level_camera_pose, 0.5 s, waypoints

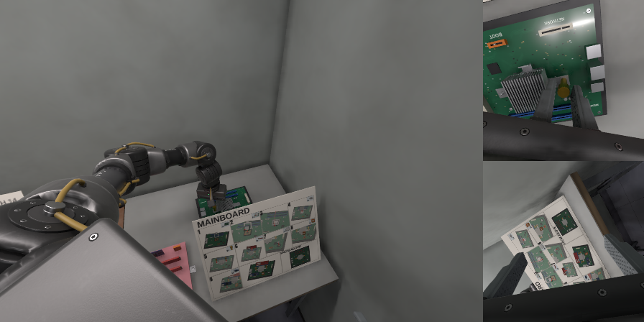R 262 645 73, -6 51 86, -16 84 -51, 110. L -116 756 523, 0 100 0, -99 0 11, 22. Base. Head 34 43. Camera 1624, 0 69 73, 100 0 0
R565661268494551586484584449110 L471689381500600500401500511022 B500500500 E500500

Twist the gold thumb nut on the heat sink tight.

L471689381500600500400500505000
